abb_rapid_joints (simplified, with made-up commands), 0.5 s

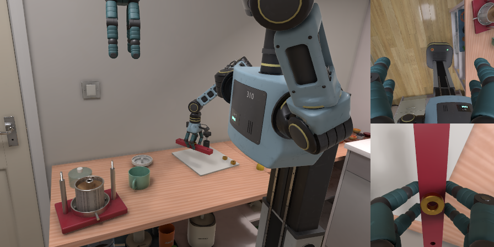R joints 76 130 -123 99 92 -46 -72, 75 -614 914, -1 -1 -100, 79 61 -1, 27, tips 19 -22 130, 19 22 131, -19 22 131, -19 -22 131. L joints 153 10 -133 57 -27 109 -58, 457 122 1456, 0 0 -100, 0 -100 0, 112, tips 19 66 131, 19 -66 131, -19 -66 131, -19 66 131. Torso joints 834. Base. Camera 472 667 1490, -25 -91 -32, -97 24 5
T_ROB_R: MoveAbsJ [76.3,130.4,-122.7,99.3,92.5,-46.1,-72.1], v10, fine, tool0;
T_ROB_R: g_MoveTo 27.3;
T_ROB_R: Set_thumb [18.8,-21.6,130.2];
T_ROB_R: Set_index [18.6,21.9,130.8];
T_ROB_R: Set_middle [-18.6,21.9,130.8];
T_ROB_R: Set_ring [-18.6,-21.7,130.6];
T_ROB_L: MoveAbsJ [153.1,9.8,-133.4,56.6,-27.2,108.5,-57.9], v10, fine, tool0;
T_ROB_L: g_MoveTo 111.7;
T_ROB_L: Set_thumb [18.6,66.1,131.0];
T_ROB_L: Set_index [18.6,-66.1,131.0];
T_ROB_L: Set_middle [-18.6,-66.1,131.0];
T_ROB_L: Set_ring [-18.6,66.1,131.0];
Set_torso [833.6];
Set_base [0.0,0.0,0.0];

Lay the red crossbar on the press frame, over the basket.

T_ROB_R: MoveAbsJ [74.2,118.6,-109.1,113.6,83.0,-57.0,-62.1], v300, fine, tool0;
T_ROB_R: g_MoveTo 12.3;
T_ROB_R: Set_thumb [18.7,1.2,120.5];
T_ROB_R: Set_index [18.6,-13.1,112.3];
T_ROB_R: Set_middle [-18.6,-13.0,112.8];
T_ROB_R: Set_ring [-18.6,12.8,112.9];
T_ROB_L: MoveAbsJ [153.2,10.0,-133.4,56.8,-27.2,108.4,-57.9], v10, fine, tool0;
